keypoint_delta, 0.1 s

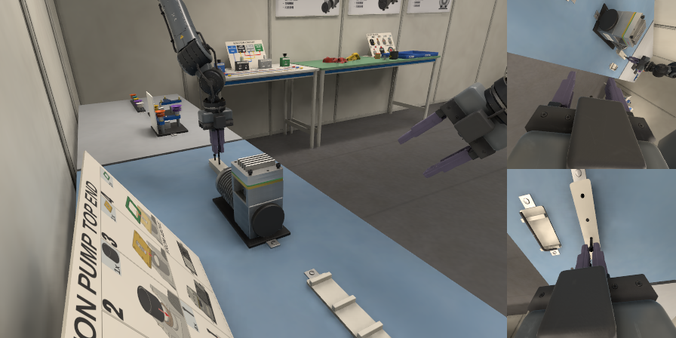R -123 357 945, 0 100 -1, -90 0 -44, 9. L 273 207 498, -53 71 47, -53 -71 47, 58. Base. Camera 434, -1 42 91, 100 3 0

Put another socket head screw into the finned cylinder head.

R501471494492500497508500505 L500500500 B500500500
